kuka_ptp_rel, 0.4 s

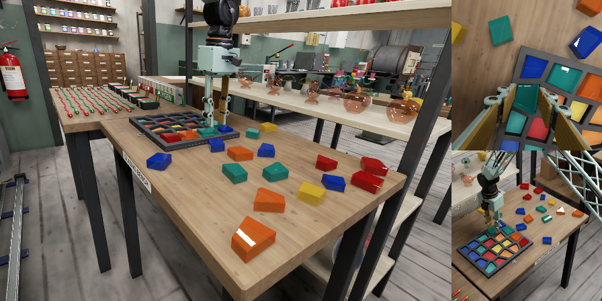R joints -3 53 94 0 34 -95, 869 42 848, 0 0 -100, -99 -14 0, 48. Torso joints 165. Camera 384 -637 1073, 57 72 -38, 80 -60 6

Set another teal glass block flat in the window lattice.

PTP_REL {A1 -0.06, A2 -0.06, A3 0.35, A4 -0.28, A5 -0.65, A6 -0.19}
GRIP(62.9)
